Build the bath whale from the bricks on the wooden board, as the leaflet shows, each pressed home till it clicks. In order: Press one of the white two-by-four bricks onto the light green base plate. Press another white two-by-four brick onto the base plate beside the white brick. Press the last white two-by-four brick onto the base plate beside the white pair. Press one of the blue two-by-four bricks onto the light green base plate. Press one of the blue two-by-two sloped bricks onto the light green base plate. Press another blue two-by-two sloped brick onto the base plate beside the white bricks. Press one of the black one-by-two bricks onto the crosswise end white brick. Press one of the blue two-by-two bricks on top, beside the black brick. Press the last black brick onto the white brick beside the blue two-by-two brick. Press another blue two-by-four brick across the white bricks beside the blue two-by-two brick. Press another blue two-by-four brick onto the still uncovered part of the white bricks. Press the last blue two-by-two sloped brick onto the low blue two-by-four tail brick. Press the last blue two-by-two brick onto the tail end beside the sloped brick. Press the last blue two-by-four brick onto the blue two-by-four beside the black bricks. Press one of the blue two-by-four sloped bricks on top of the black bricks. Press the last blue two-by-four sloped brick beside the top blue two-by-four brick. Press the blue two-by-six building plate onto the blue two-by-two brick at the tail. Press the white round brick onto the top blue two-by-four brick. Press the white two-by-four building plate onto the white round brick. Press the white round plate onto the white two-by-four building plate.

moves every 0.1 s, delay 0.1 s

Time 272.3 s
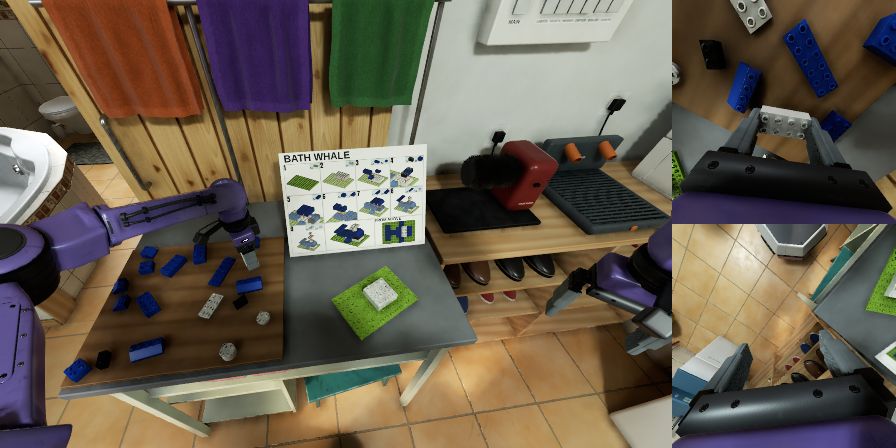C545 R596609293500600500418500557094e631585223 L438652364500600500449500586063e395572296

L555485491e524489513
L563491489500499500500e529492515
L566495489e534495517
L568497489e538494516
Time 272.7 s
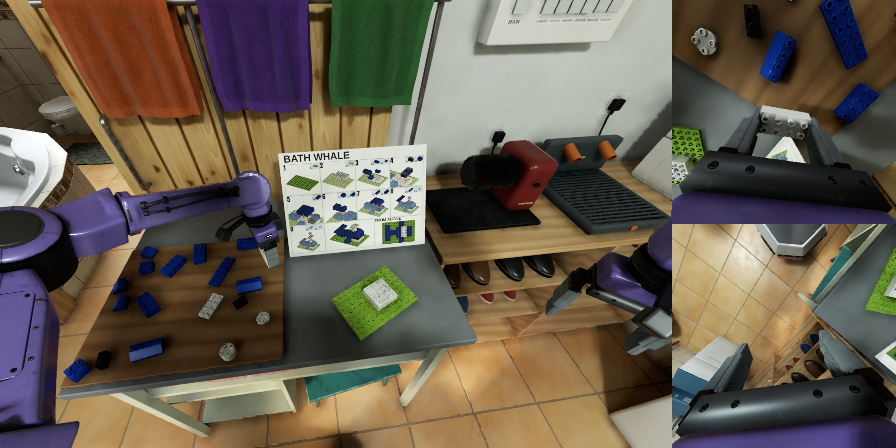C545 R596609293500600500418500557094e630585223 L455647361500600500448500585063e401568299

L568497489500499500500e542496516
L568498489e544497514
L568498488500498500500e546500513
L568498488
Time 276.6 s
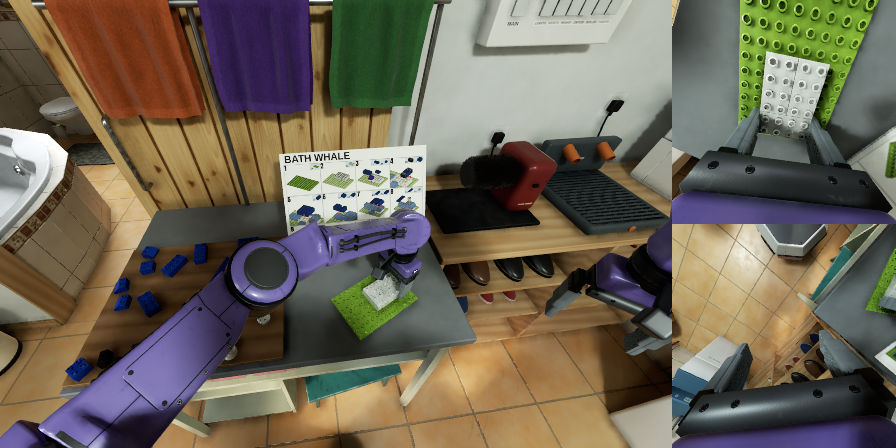C545 R596609293500600500418500557094e631585224 L536662347500600500444500583063e470584301

L500500500
hold
hold
L500500500500500500510
hold
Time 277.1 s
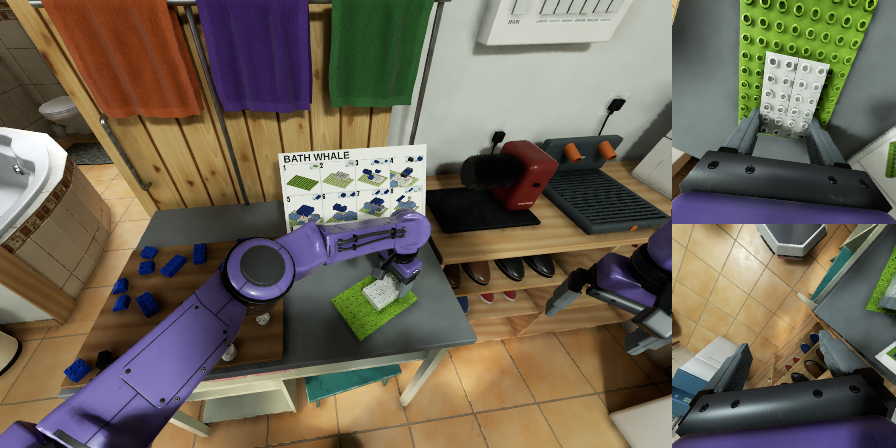C545 R596609293500600500418500557094e630585223 L535662347500600500444500583063e469584301

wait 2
L500499499
L500491499
L499482500
L493474500500499500500
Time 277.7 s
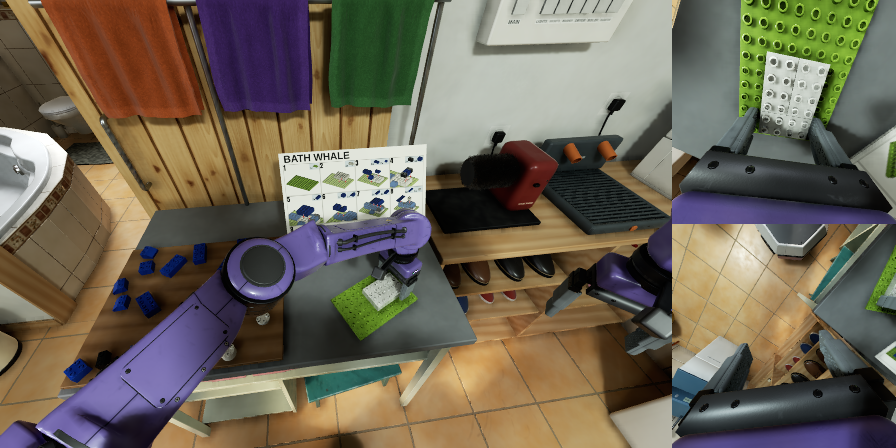C545 R596609293500600500418500557094e630585223 L536661346500600500444500583073e469584301

L485471499500497500500
L469474497500494500500
L454478496499491500500e447469515
L440485495499486500500
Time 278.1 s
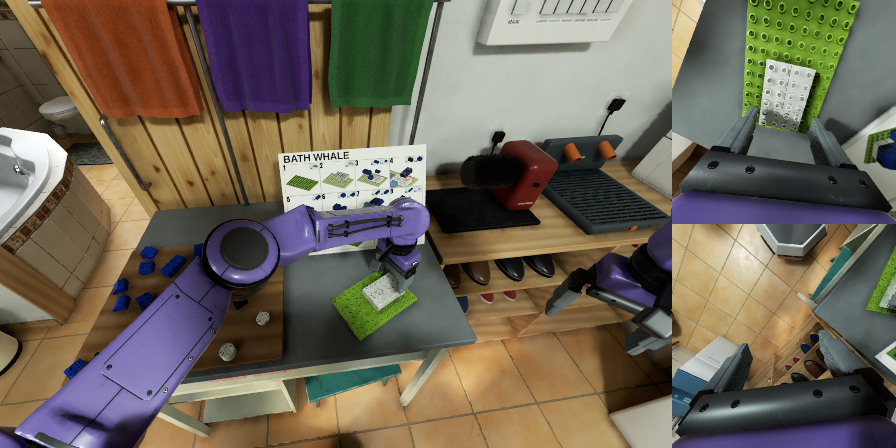C545 R596609293500600500418500557094e630585223 L530652346500600501441500581073e458573305

L434490494499483500472
L430494493500479500500e436472503
L430496492499477500500e437474497
L430497492499475501500e440478493
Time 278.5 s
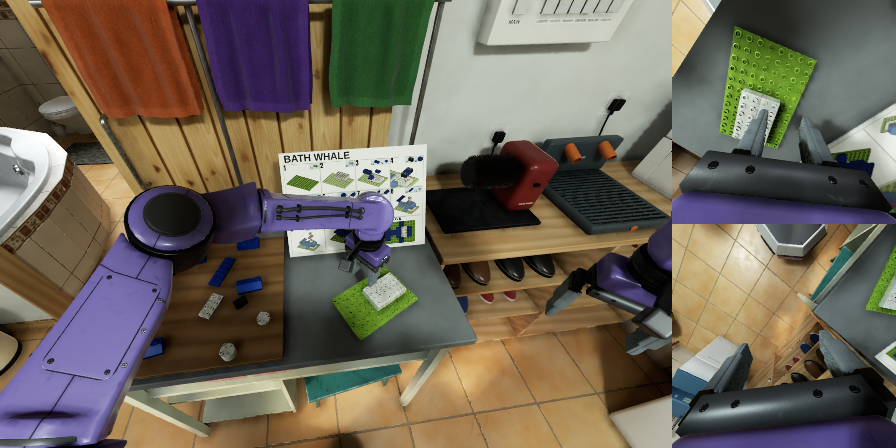C545 R596609293500600500418500557094e631585223 L512648345500600501429500570045e442565307

L430497492499474501500e443479489
L430498493499474501500e445481485
L429498493499474500500e446483482
L429498493499474500500e447486479
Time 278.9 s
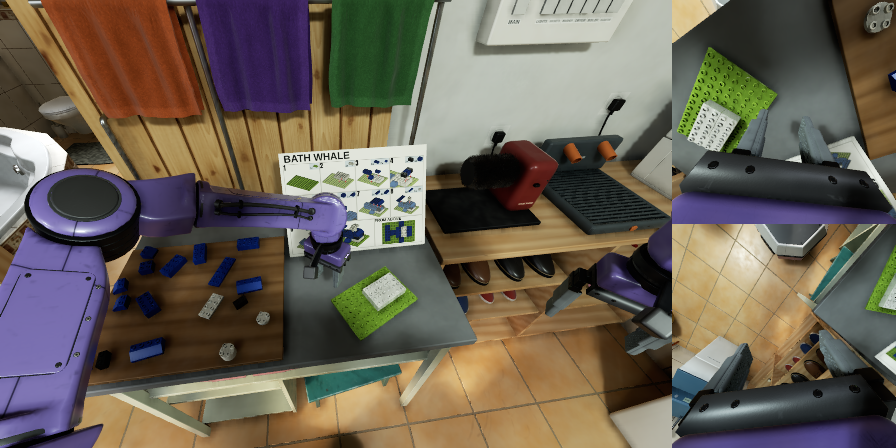C545 R596609293500600500418500557094e631585223 L490647342500600501412500548045e423558304

L429497493499474500500e448489476
L430497493500474501500e450491473
L430498493500474501500e452494471
L430498493500474501500e453497468
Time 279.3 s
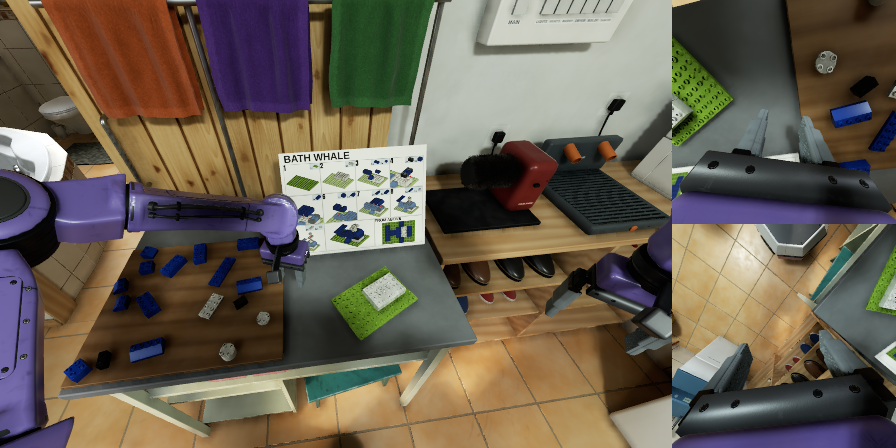C545 R596609293500600500418500557094e631585223 L467646341501600500402501521045e405554296

L429498493499474501500e455499466
L429497493499474501500e457502464
L429497493499474500500e459505462
L430497493499474500500e461508461
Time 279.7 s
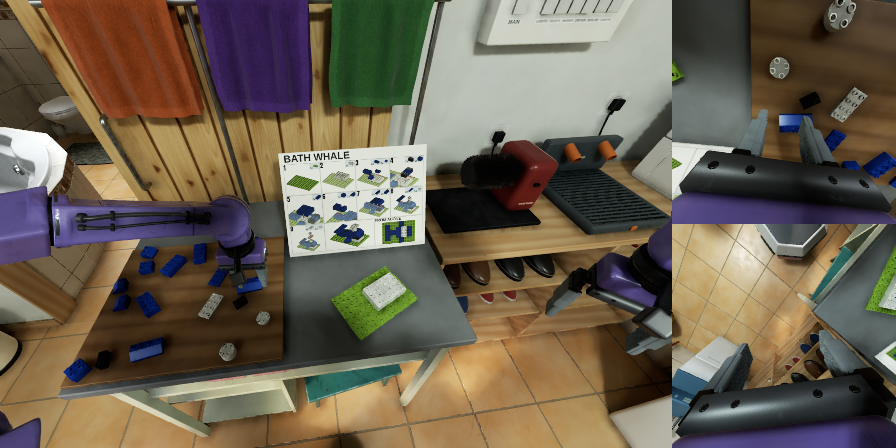C545 R596609293500600500418500557094e631585223 L444645339500600500400500492045e390553286

L429498493500474501500e463513460
L430498493500474501500
L429498493500474501500
L429498493499475501500
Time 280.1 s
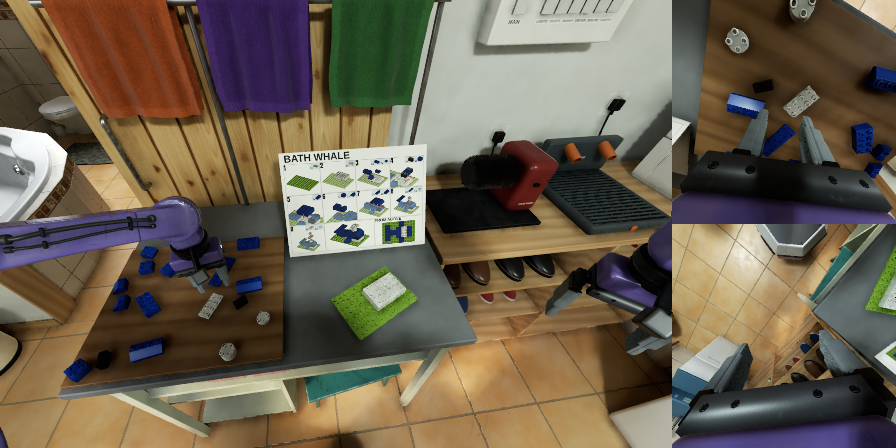C545 R596609293500600500418500557094e631585223 L419644336501600501408501460045e375558269

L429498493499476501500e475525461
L429500493499478501500e478530464
L431502494499481501500e480540466
L437508494499485501500e485543473
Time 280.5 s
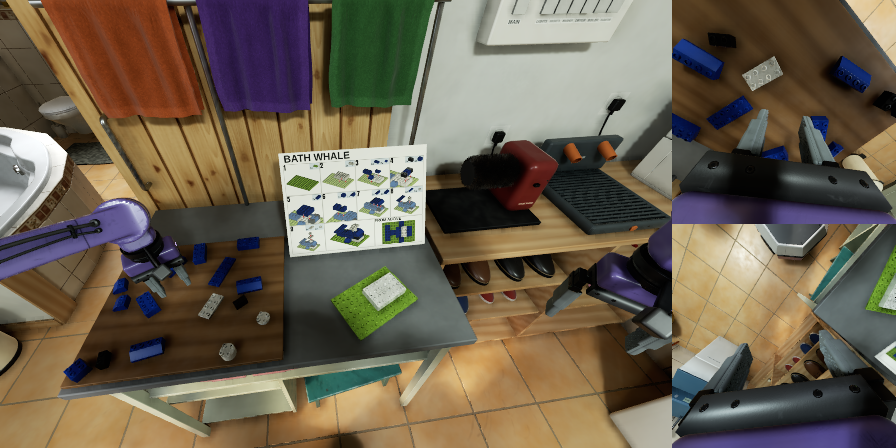C545 R596609293500600500418500557094e631585223 L396643334501600500422501438045e367568257

L446514494499488501500e489542479
L462521495
L476525497
L489522499
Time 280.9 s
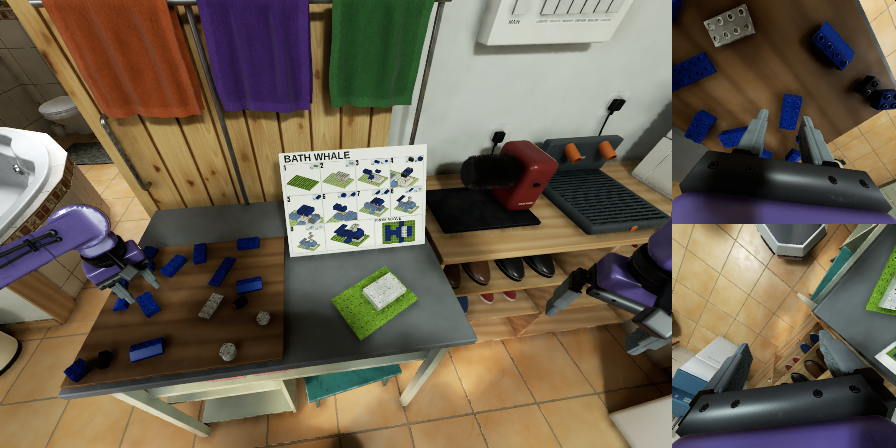C545 R596609293500600500418500557094e631585223 L382647333501600500430501429045e364578252

L496515500500499501500
hold
L499503500
hold
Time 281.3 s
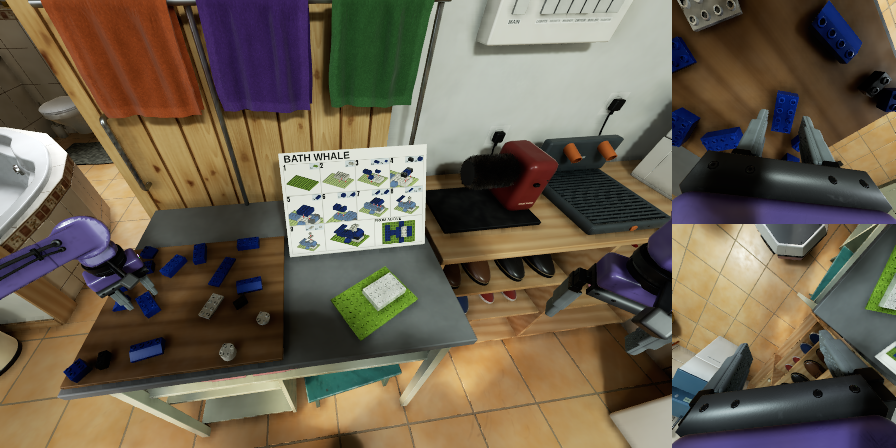C545 R596609293500600500418500557094e631585223 L379652333500600500431500428045e364577253

hold
hold
hold
L500504500
L501510500
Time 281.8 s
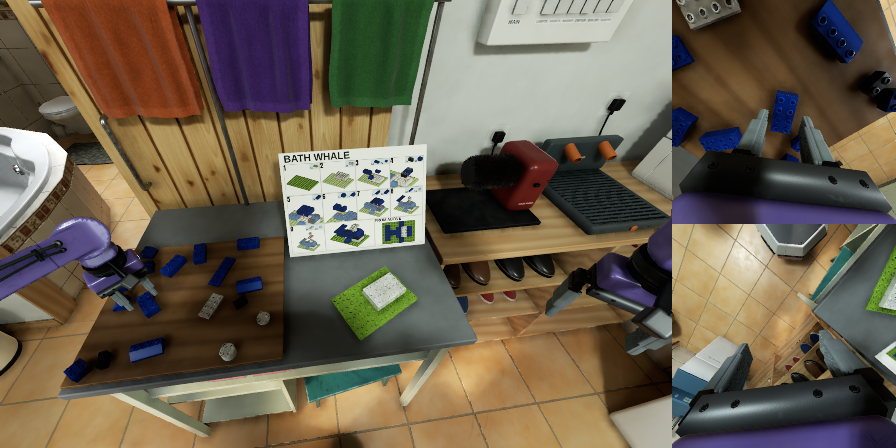C545 R596609293500600500418500557094e631585223 L379653333500600500431500428045e364578253

L501515500
L500518500
L500516500
L500513500
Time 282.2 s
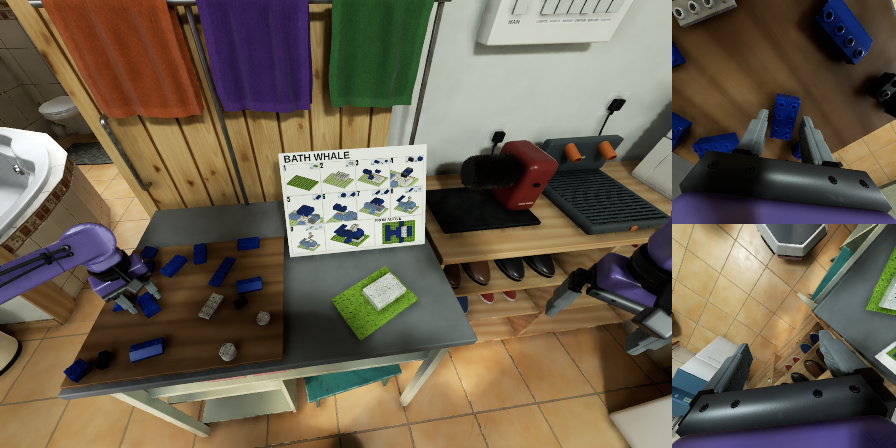C545 R596609293500600500418500557094e631585223 L379658333500600500431500428045e365576254

hold
hold
hold
L500500500500501500460
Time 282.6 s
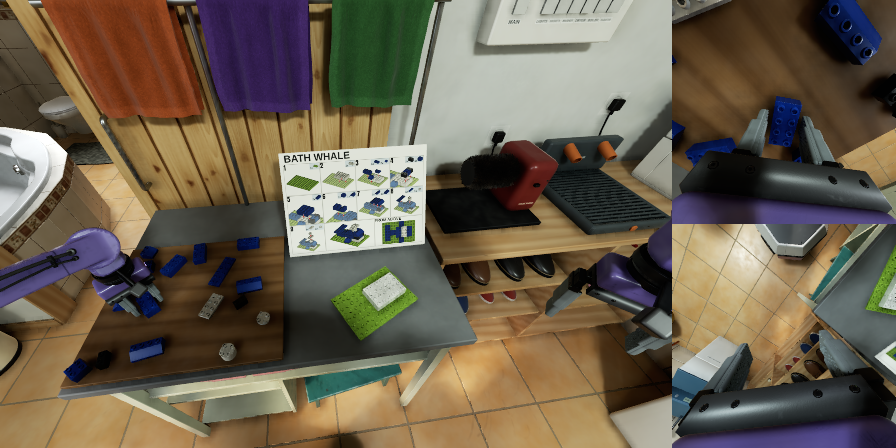C545 R596609293500600500418500557094e631585223 L379660333500600500431500428045e365575256

L500500500500501500460
L500500500500500500460
hold
hold
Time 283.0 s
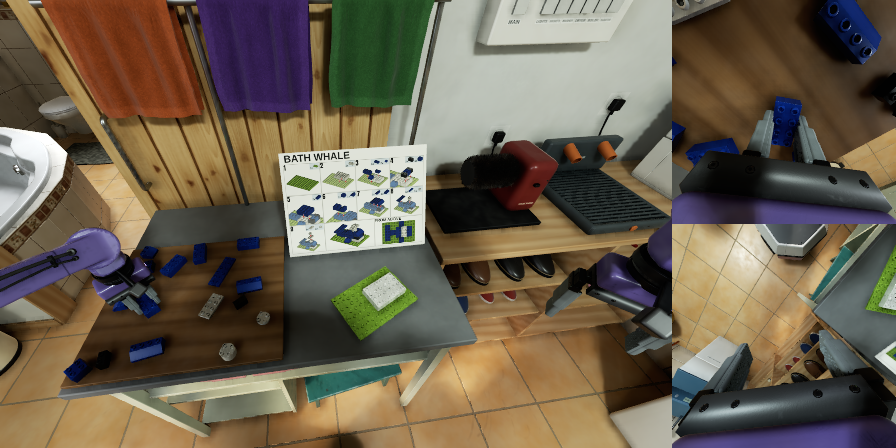C545 R596609293500600500418500557094e631585223 L379660333500600500431500428031e365575256

hold
L500491500
L501481500500501500500
L505472500500502500500
L512468499500505500500
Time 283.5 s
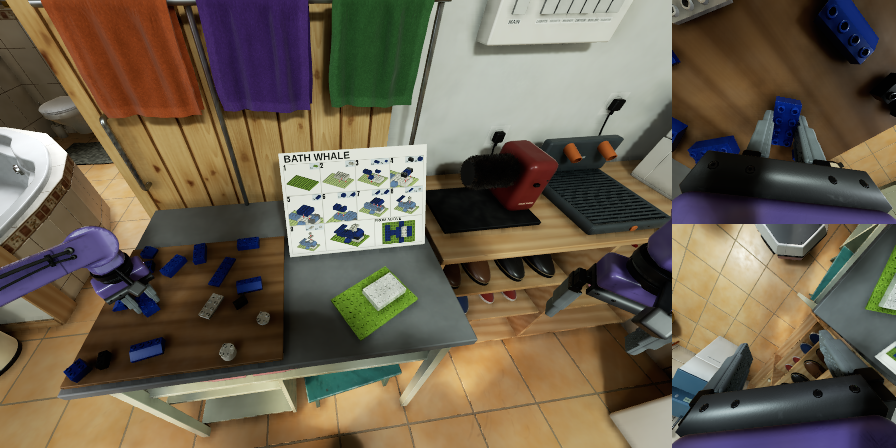C545 R596609293500600500418500557094e631585223 L379657333500600500431500428031e365576254

L527472499500511500500
L543478499500517500500
L556486500500522500500e507477517
L563491500500524500500e511471524
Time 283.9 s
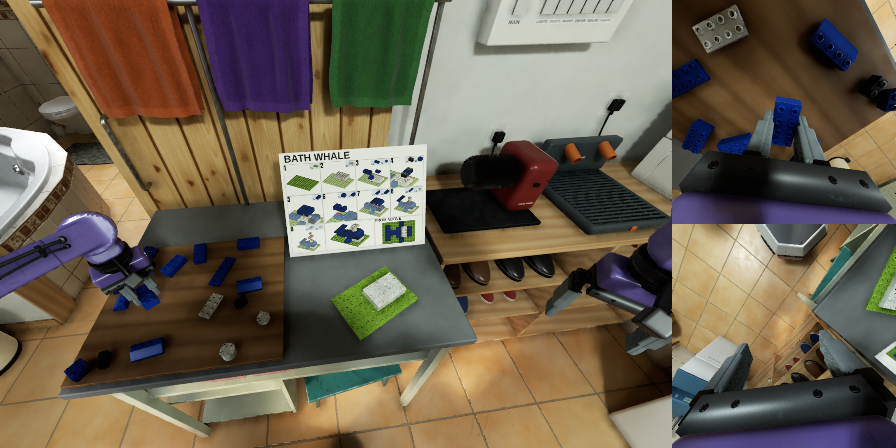C545 R596609293500600500418500557094e631585223 L388648333500600500422500437031e366573255

L566495499500526500500e514471528
L567497499500526500500e518471532
L568499499500526499500e521472534
L568499499500526499500e524476536
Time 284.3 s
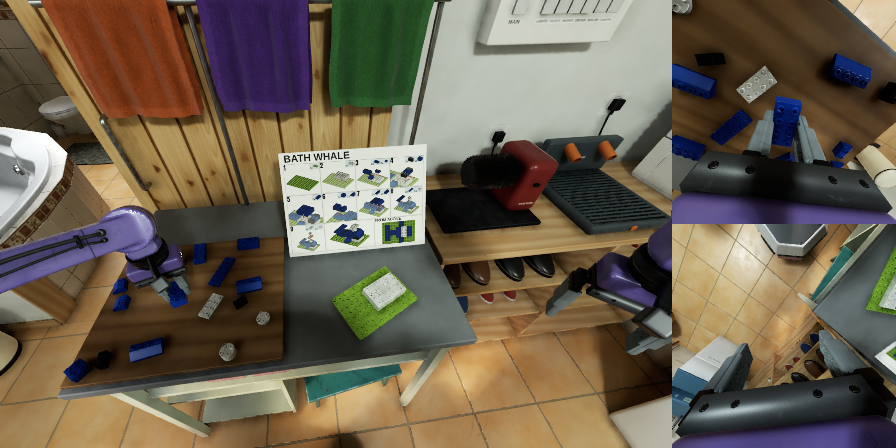C545 R596609293500600500418500557094e631585223 L406646333499600500409499459031e369566262

L568499499500526499500e527479537
L568499499500526499500e530482538
L568499499500525499500e533484538
L568499499500525499500e536487538
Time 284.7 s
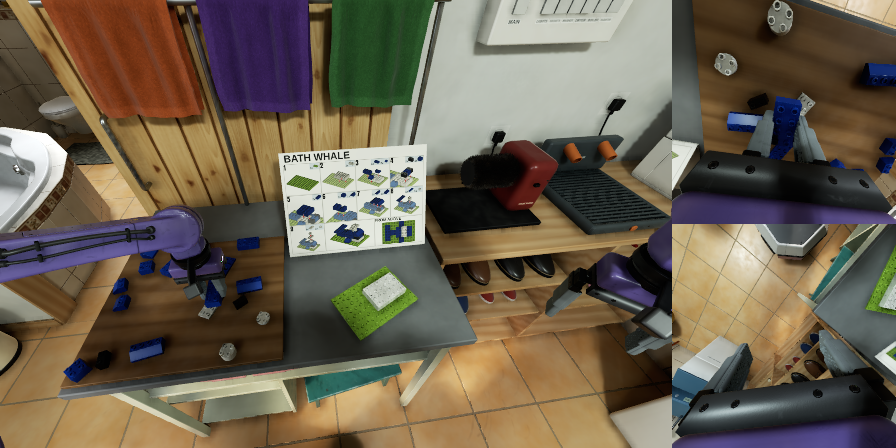C545 R596609293500600500418500557094e631585223 L428646332499600500401499487031e378558274

L569499499500525499500e539490537
L569499500500526499500e541493536
L568498500500526499500e544495534
L568498500500526499500e545498532
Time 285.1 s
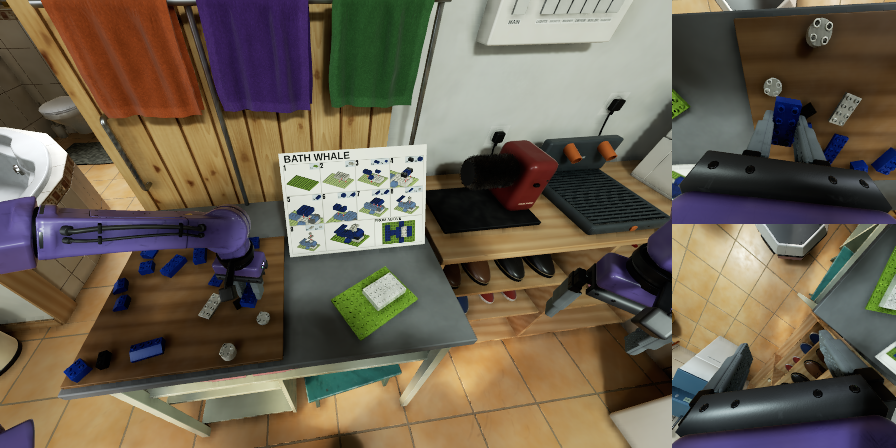C545 R596609293500600500418500557094e631585223 L450646331499600500401499515031e390554286

L568498500500526499500e547500530
L568498500500526499500e548503528
L569498500500526499500e550505525
L569499500500526499500e551507522
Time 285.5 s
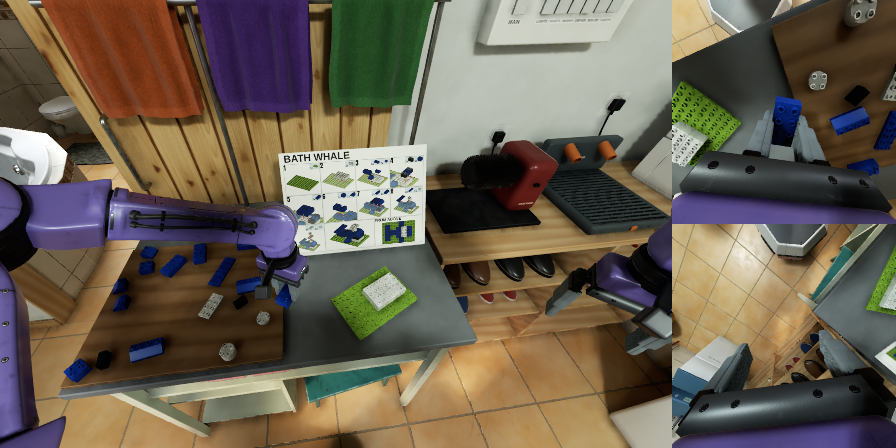C545 R596609293500600500418500557094e631585223 L475645331499600500411499546031e410554298

L569500500500525499500e552511520
L568501500500525499500e552514517
L565505500500525499500e551517514
L559509500500523499500e548519511
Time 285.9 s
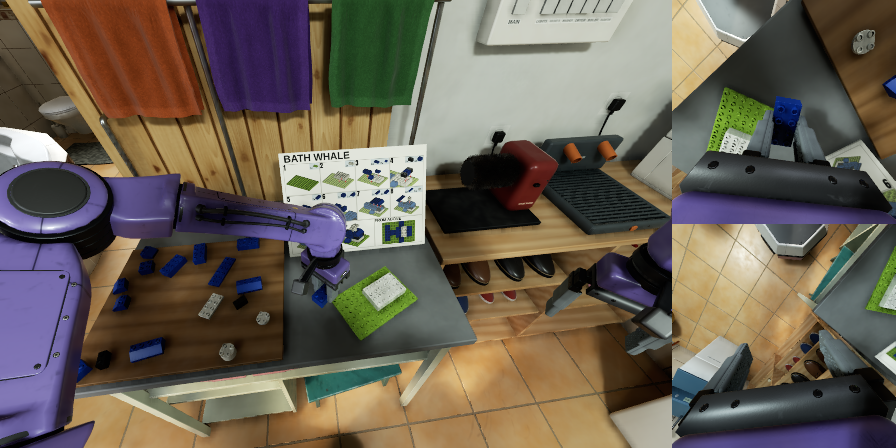C545 R596609293500600500418500557094e630585223 L497645331499600499428500569031e427557304

L546516500501518499500e539522509
L531521500501512499500e527520506
L516521500
L506517501
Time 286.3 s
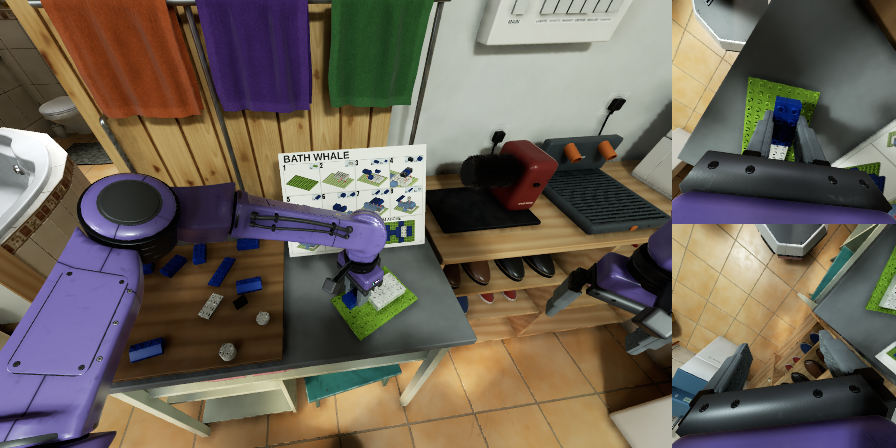C545 R596609293500600500418500557094e630585223 L511650330499600500443500582031e438564307

L501512501500501499500
L500508501
hold
hold
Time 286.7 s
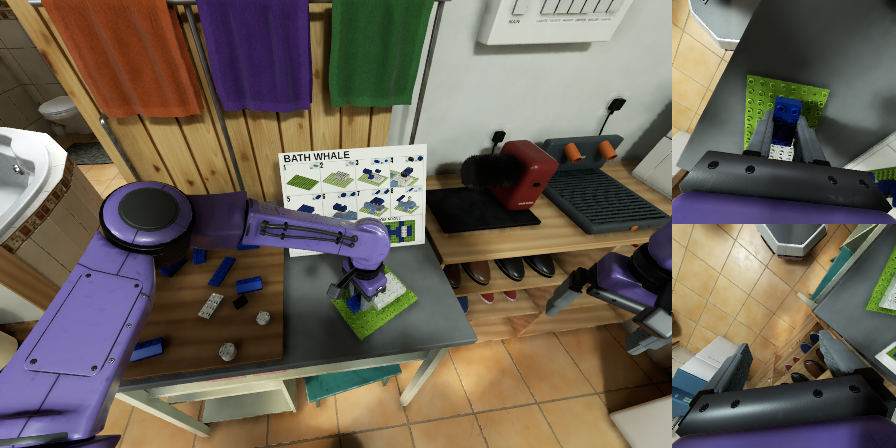C545 R596609293500600500418500557094e631585223 L512654331500600500444500583031e439565307

hold
hold
L500503500
L500506500
L500510500
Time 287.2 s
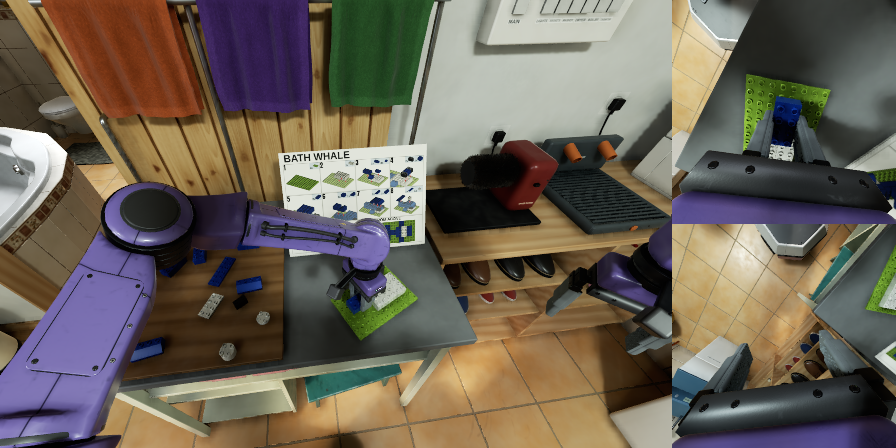C545 R596609293500600500418500557094e631585223 L512655331500600500444500583031e439565307

L500511500
L501512500
L501511501
L501509501
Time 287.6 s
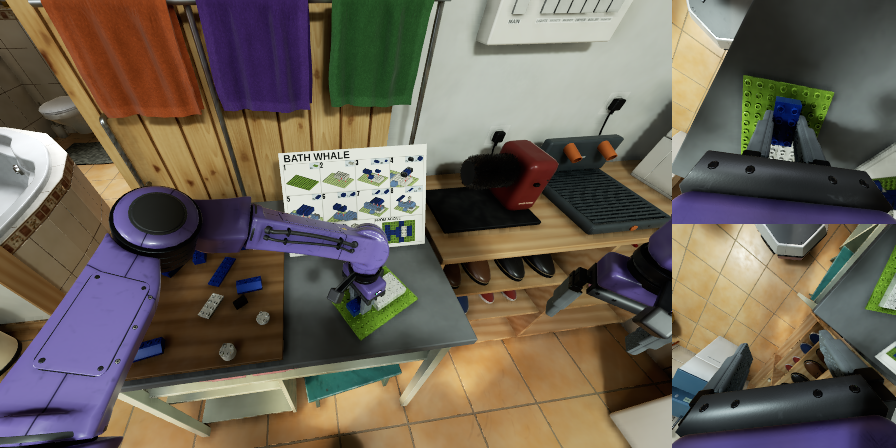C545 R596609293500600500418500557094e631585223 L512658331500600500444500583031e440567307

L501508501
L500509500
L500511499
L499514499
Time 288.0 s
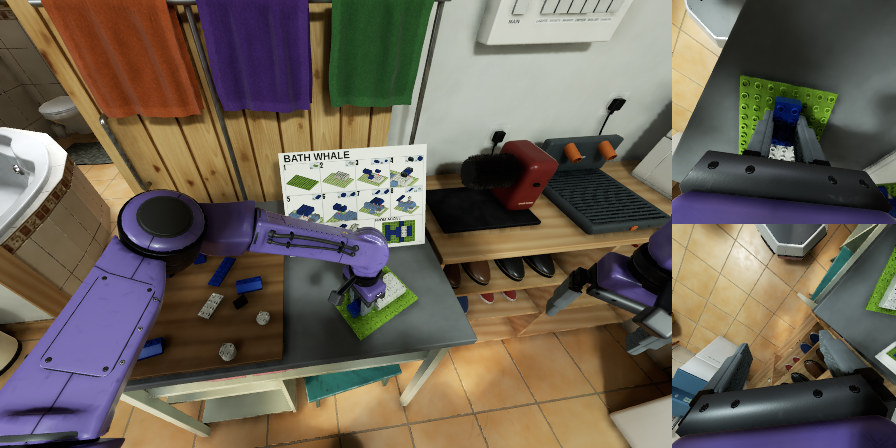C545 R596609293500600500418500557094e631585224 L513661331500600500444500583031e441569308

L499517499e501512502
L499511499
L499502499
L499500499
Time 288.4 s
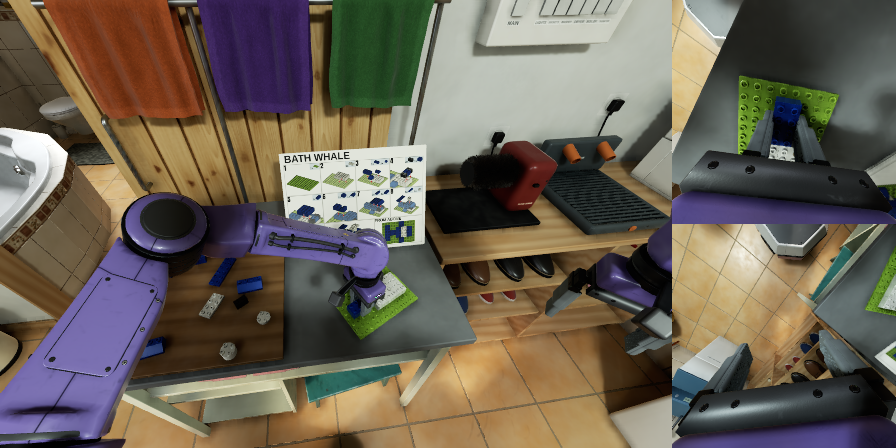C545 R596609293500600500418500557094e631585224 L513662332500600501444500583031e441570308

hold
hold
hold
hold
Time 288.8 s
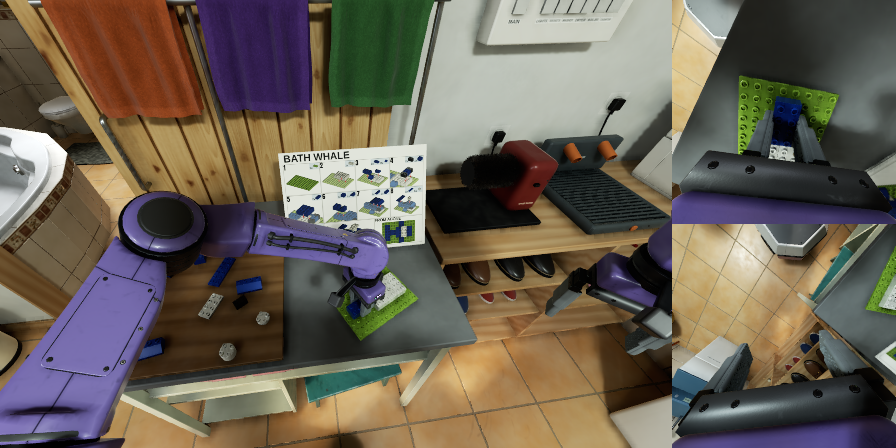C545 R596609293500600500418500557094e631585223 L512662331500600500444500583031e441570308

L500500500
L500500500499500500510
hold
hold
hold
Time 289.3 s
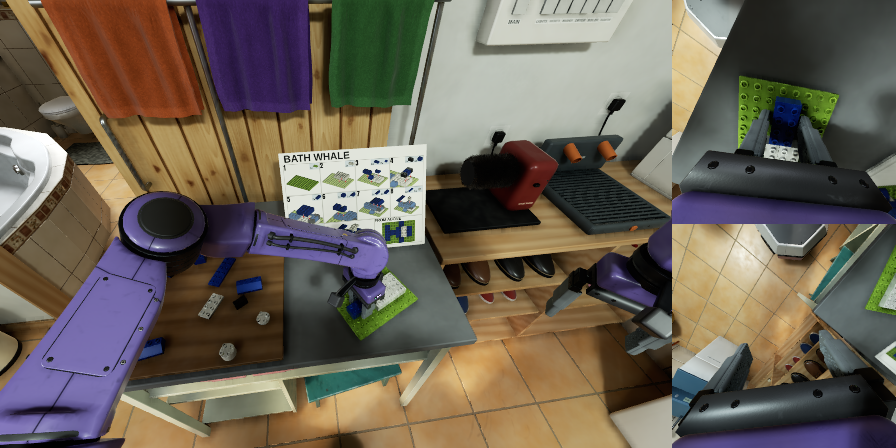C545 R596609293500600500418500557094e631585223 L512662331500600500444500583041e441570308

L500495500
L500486500
L496477500
L490471500e485483497
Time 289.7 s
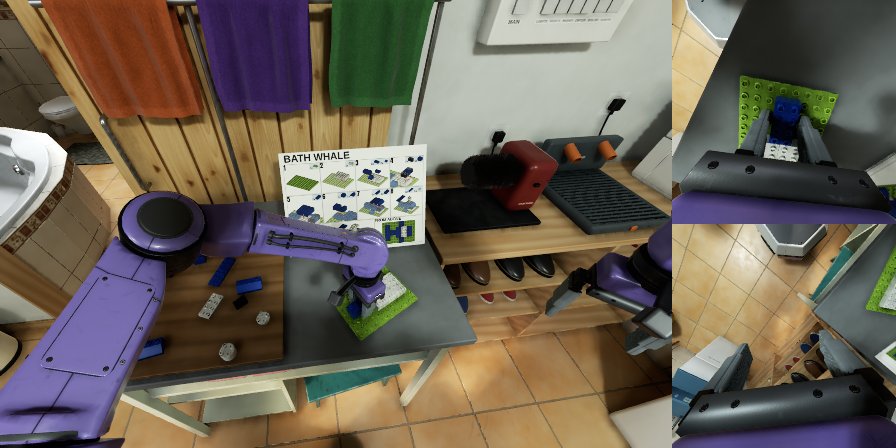C545 R596609293500600500418500557094e630585223 L512660331500600500444500583041e440569308

L476471500e473482496
L459476500500501500500e459484495
L444482501500502500504e447486492
L434489501e440489488
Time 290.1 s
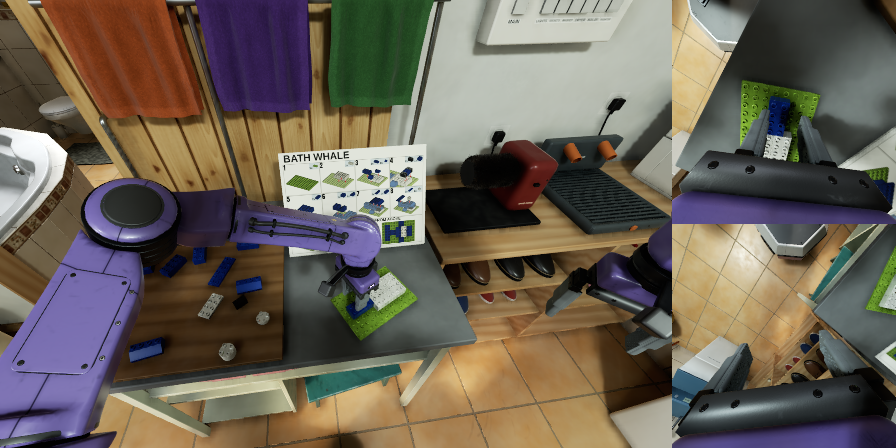C545 R596609293500600500418500557094e630585223 L504650331500600500445500583042e428562306

L429493501500503501500e438493484
L428496500500504501500e438497480
L427497500500505501500e439500476
L428497500499506500500e440503472
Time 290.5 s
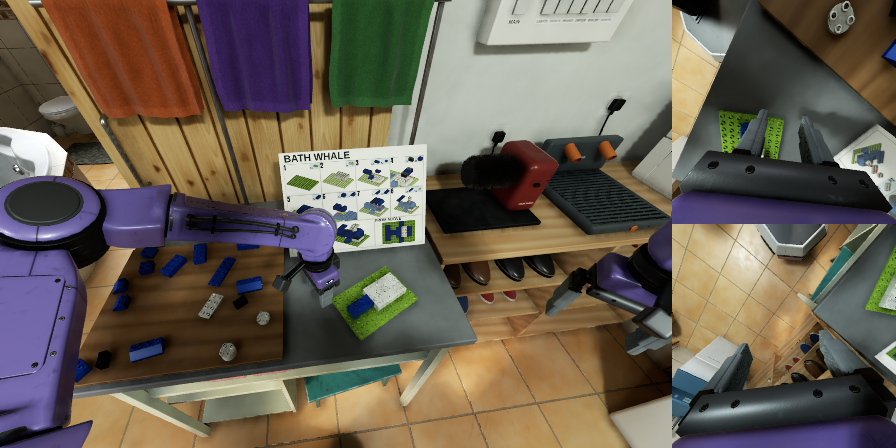C545 R596609293500600500418500557094e631585223 L485648332500600500447500585045e413560302

L427498500499506500500e442506468
L427497500499507501500e445509465
L427498500500507501500
L427497501500507501500
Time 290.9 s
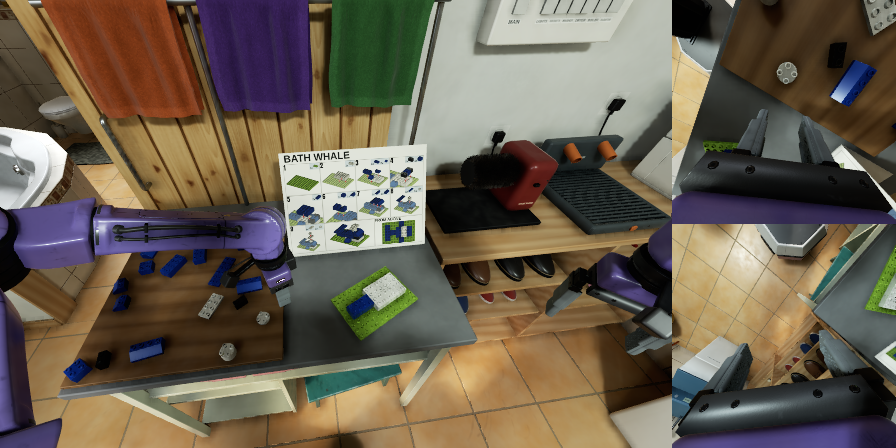C545 R596609293500600500418500557094e631585223 L458647332501600500454500589045e389563289

L427498500500507501500
L427497500500507501500e461517456
L427498500500507501500e464522455
L427498501499507501500
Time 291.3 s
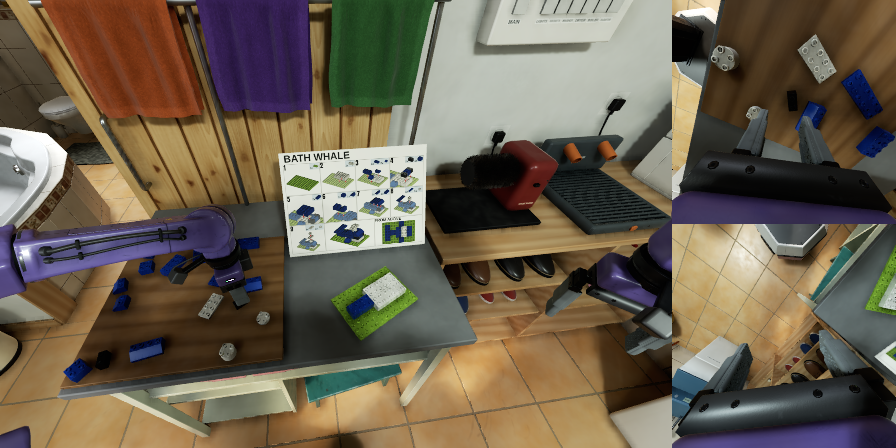C545 R596609293500600500418500557094e631585223 L438646332500600500460500592045e378566278

L427498501499507501500
L427498501499507501500
L427497500500506501500
L426497500500506501500
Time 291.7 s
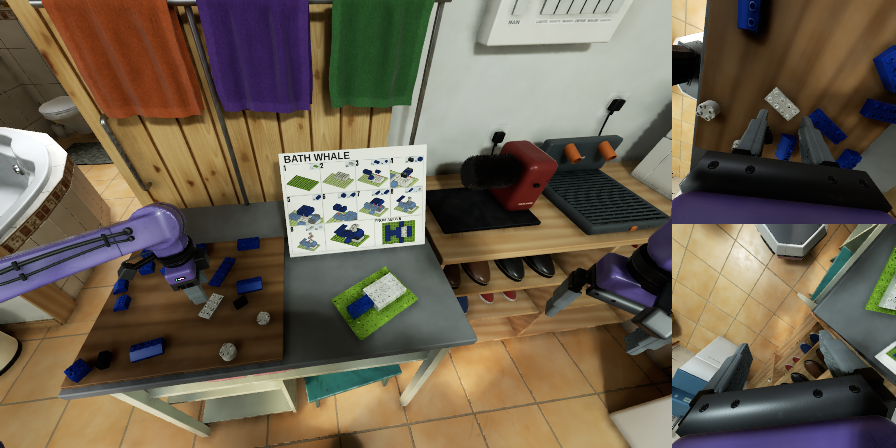C545 R596609293500600500418500557094e631585223 L415645333501600500468500595045e369573264

L426497500500505501500
L426498500500505501500
L426499501500504501500
L426500501500504501500
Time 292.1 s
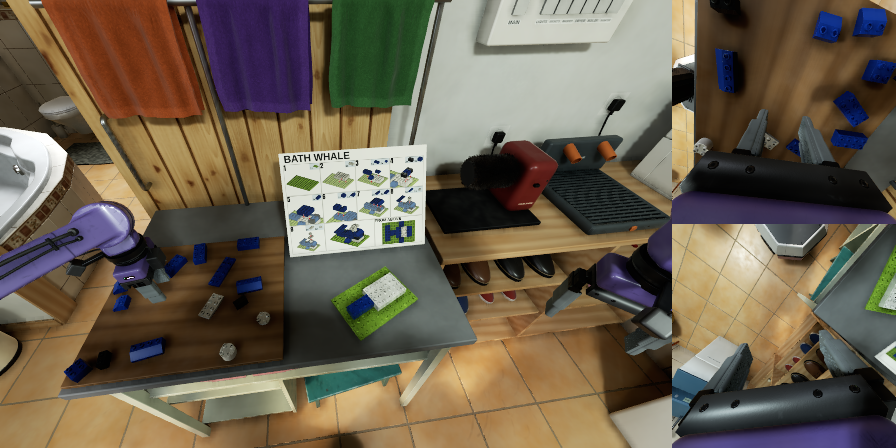C545 R596609293500600500418500557094e631585223 L391644333500600500474500596045e365579254

L430504501
L437509500500502501500
L451516500
L468523499
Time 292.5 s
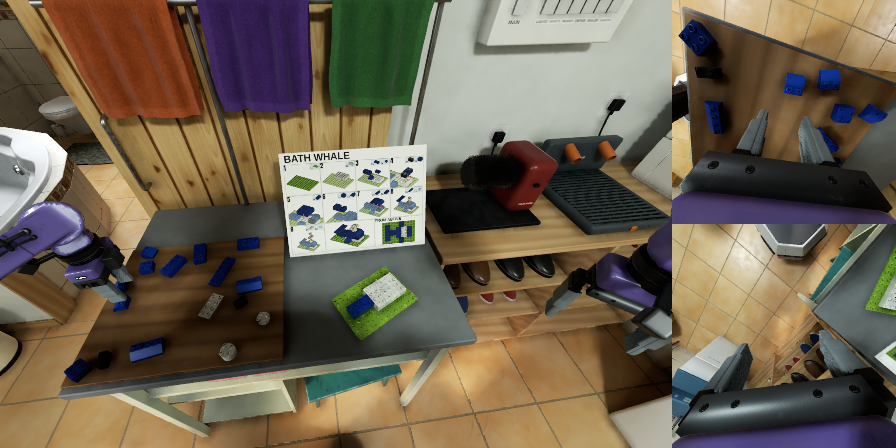C545 R596609293500600500418500557094e631585223 L367645334501600500477500597045e364582250

L484524500
L494519500
L498511500
L499504500500500500500
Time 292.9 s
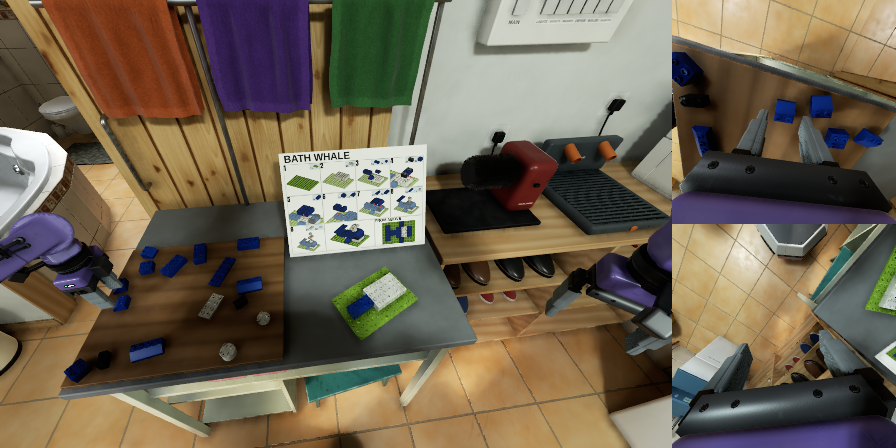C545 R596609293500600500418500557094e631585223 L361652334500600500477500597045e364582251

hold
L500500500
hold
hold
hold
